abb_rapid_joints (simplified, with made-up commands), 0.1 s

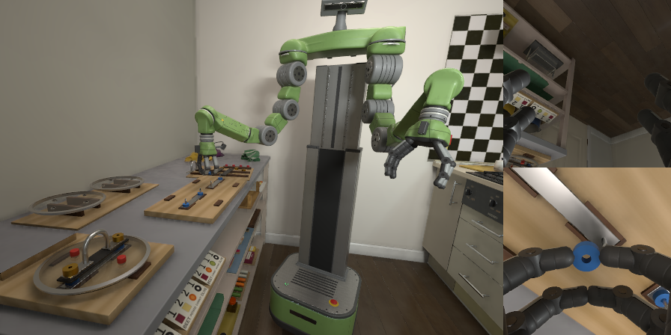R joints 29 8 24 81 120 148 26, 462 -413 77, -1 0 -100, 43 90 -1, 17, tips 18 -17 131, 18 17 131, -18 6 130, -18 -6 130. L joints 25 1 40 90 130 156 -16, 519 331 198, 31 -13 -94, 39 92 0, 96, tips 18 56 147, 18 -56 147, -18 -56 147, -18 56 147. Torso joints 772. Base. Camera 1255 269 344, -85 -49 -22, -50 86 3
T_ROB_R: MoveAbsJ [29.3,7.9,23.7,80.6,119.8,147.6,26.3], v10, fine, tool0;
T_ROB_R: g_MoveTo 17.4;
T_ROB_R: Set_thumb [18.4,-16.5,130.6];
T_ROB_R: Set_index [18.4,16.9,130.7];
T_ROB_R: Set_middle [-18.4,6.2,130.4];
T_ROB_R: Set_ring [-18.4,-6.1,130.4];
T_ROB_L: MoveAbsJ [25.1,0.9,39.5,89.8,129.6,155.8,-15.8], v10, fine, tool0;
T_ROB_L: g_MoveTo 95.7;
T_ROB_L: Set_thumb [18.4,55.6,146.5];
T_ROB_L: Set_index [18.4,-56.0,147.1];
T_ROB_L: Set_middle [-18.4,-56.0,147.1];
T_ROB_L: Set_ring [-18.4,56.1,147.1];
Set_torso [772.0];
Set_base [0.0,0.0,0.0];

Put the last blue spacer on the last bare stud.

T_ROB_R: MoveAbsJ [27.0,10.5,19.4,80.4,124.0,142.6,33.1], v200, fine, tool0;
T_ROB_R: g_MoveTo 2.5;
T_ROB_R: Set_thumb [18.4,-12.9,128.9];
T_ROB_R: Set_index [18.4,12.3,129.0];
T_ROB_R: Set_middle [-18.4,3.0,128.6];
T_ROB_R: Set_ring [-18.4,-2.8,128.7];
T_ROB_L: MoveAbsJ [25.1,0.8,39.7,89.9,129.6,155.9,-15.9], v10, fine, tool0;
T_ROB_L: g_MoveTo 96.6;
T_ROB_L: Set_thumb [18.4,55.7,146.8];
T_ROB_L: Set_index [18.4,-56.9,147.0];
T_ROB_L: Set_middle [-18.4,-56.9,147.0];
T_ROB_L: Set_ring [-18.4,56.9,147.0];
